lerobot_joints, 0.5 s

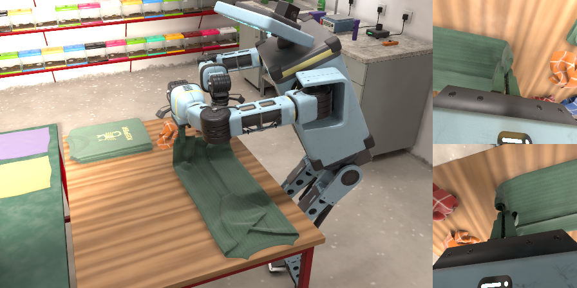R joints 103 17 -84 120 81 -98 85, 352 -16 911, 1 0 -100, -29 96 0, 4. L joints 110 17 -87 90 84 -91 -91, 507 34 910, 0 0 -100, 29 -96 0, 6. Torso joints 416. Base. Camera 450 1425 1693, -5 -86 -50, -100 7 -2
{"right_j1.pos": 103.4, "right_j2.pos": 17.0, "right_j3.pos": -84.0, "right_j4.pos": 119.6, "right_j5.pos": 80.5, "right_j6.pos": -97.9, "right_j7.pos": 84.5, "right_grip.pos": 3, "left_j1.pos": 109.6, "left_j2.pos": 16.6, "left_j3.pos": -87.1, "left_j4.pos": 89.5, "left_j5.pos": 84.1, "left_j6.pos": -91.0, "left_j7.pos": -90.5, "left_grip.pos": 5, "t1.pos": 416.2, "forward.pos": 0.0, "left.pos": 0.0, "turn_left.pos": 0.0}

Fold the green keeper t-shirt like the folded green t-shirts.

{"right_j1.pos": 111.8, "right_j2.pos": 5.9, "right_j3.pos": -81.9, "right_j4.pos": 113.8, "right_j5.pos": 89.3, "right_j6.pos": -98.6, "right_j7.pos": 90.3, "right_grip.pos": 0, "left_j1.pos": 113.8, "left_j2.pos": 26.5, "left_j3.pos": -83.1, "left_j4.pos": 99.6, "left_j5.pos": 89.6, "left_j6.pos": -96.4, "left_j7.pos": -90.2, "left_grip.pos": 6, "t1.pos": 417.4, "forward.pos": 0.0, "left.pos": 0.0, "turn_left.pos": 0.0}
